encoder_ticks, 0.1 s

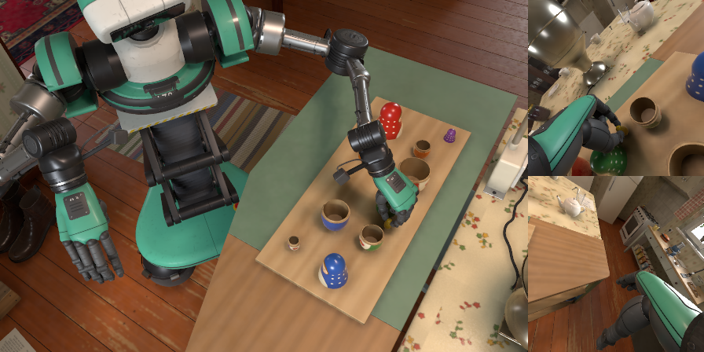R joints 95 44 -47 104 -120 103 -136, 577 -187 1036, 0 0 -100, 100 0 0, 96, tips 15 -12 123, 21 106 124, 4 106 125, -13 107 122, -28 104 102. L joints 69 63 -49 95 48 -74 49, 627 388 827, 0 0 -100, -92 -39 0, 0, tips 15 -36 124, 16 -59 125, 7 -44 68, -10 -40 61, -21 -40 55. Torso joints 146. Camera 1080 -20 1774, -58 16 -80, 35 93 -7
3128,2547,1518,3232,683,3221,500,96,15,-12,123,21,106,124,4,106,125,-13,107,122,-28,104,102,2833,2767,1489,3125,2593,1207,2608,0,15,-36,124,16,-59,125,7,-44,68,-10,-40,61,-21,-40,55,146

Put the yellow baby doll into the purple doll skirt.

3128,2547,1518,3232,683,3221,500,96,15,-12,123,21,106,124,4,106,125,-13,107,122,-28,104,102,2837,2766,1490,3125,2595,1202,2606,0,16,-47,120,18,-48,122,7,-44,65,-10,-41,58,-21,-40,53,146
